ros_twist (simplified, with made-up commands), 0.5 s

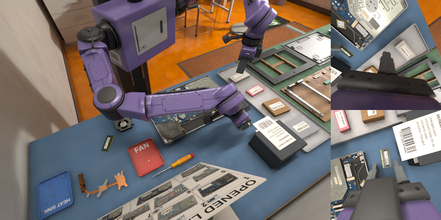R 634 -45 848, 22 48 -85, 90 -43 0, 45. L 517 130 922, 0 0 -100, -34 94 0, 0. Base. Camera 698 -489 1390, -45 43 -78, 73 68 -4

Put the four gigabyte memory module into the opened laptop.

right_twist: {linear: {x: 0.003, y: 0.007, z: -0.010}, angular: {x: 0.00, y: 0.01, z: -0.01}}
right_gripper: {position: 0.041}
left_twist: {linear: {x: 0.000, y: 0.000, z: 0.000}, angular: {x: 0.00, y: 0.00, z: 0.00}}
left_gripper: {position: 0.000}
cmd_vel: {linear: {x: 0.000, y: 0.000}, angular: {z: 0.000}}
